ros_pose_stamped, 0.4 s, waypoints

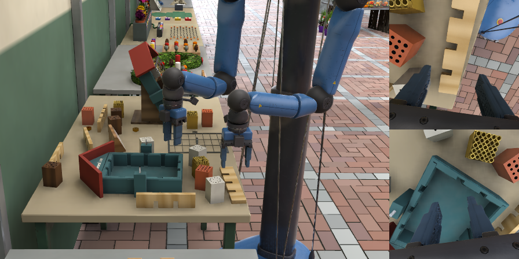R 406 -274 148, 1 0 -100, 33 94 0, 42. L 386 -37 104, 0 0 -100, -56 83 0, 72. Base. Camera 1761 509 797, -83 -42 -36, -46 89 2
right_pose: {position: {x: 0.4062, y: -0.2736, z: 0.1479}, orientation: {x: 0.166, y: 0.986, z: 0.001, w: 0.003}}
right_gripper: {position: 0.0423}
left_pose: {position: {x: 0.3865, y: -0.0370, z: 0.1038}, orientation: {x: 0.290, y: -0.957, z: -0.001, w: 0.000}}
left_gripper: {position: 0.0720}
base: {forward: 0.0000, left: 0.0000, turn_left: 0.000}

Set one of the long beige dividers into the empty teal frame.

right_pose: {position: {x: 0.4063, y: -0.2737, z: 0.1478}, orientation: {x: 0.166, y: 0.986, z: 0.001, w: 0.003}}
left_pose: {position: {x: 0.3883, y: -0.0353, z: 0.0162}, orientation: {x: 0.290, y: -0.957, z: -0.001, w: 0.001}}
left_gripper: {position: 0.0620}
base: {forward: -0.0002, left: 0.0000, turn_left: 0.000}
